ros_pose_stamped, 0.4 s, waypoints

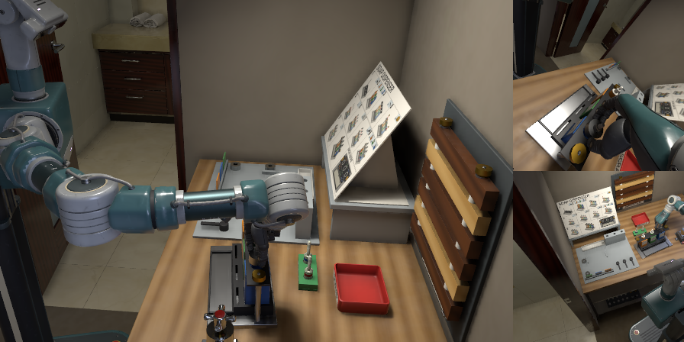R 535 -391 152, 0 1 -100, -8 100 1, 32, tips 15 22 125, 24 69 126, 6 69 125, -10 40 66, -22 39 59. Base. Camera 375 -1135 750, 18 86 -47, 98 -19 2
pose: {position: {x: 0.5348, y: -0.3905, z: 0.1515}, orientation: {x: -0.041, y: 0.999, z: 0.005, w: 0.002}}
gripper: {position: 0.0321}
thumb: {thumb_x: 0.0148, thumb_y: 0.0219, thumb_z: 0.1246}
index: {index_x: 0.0237, index_y: 0.0688, index_z: 0.1256}
middle: {middle_x: 0.0059, middle_y: 0.0692, middle_z: 0.1249}
ring: {ring_x: -0.0097, ring_y: 0.0404, ring_z: 0.0658}
little: {little_x: -0.0216, little_y: 0.0387, little_z: 0.0592}
base: {forward: 0.0000, left: 0.0000, turn_left: 0.000}

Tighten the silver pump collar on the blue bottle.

pose: {position: {x: 0.5339, y: -0.3906, z: 0.1505}, orientation: {x: 0.172, y: 0.985, z: 0.004, w: 0.000}}
gripper: {position: 0.0135}
thumb: {thumb_x: 0.0168, thumb_y: 0.0451, thumb_z: 0.1182}
index: {index_x: 0.0228, index_y: 0.0587, index_z: 0.1227}
middle: {middle_x: 0.0060, middle_y: 0.0608, middle_z: 0.1221}
ring: {ring_x: -0.0097, ring_y: 0.0404, ring_z: 0.0628}
little: {little_x: -0.0206, little_y: 0.0397, little_z: 0.0572}
base: {forward: -0.0001, left: 0.0000, turn_left: 0.000}
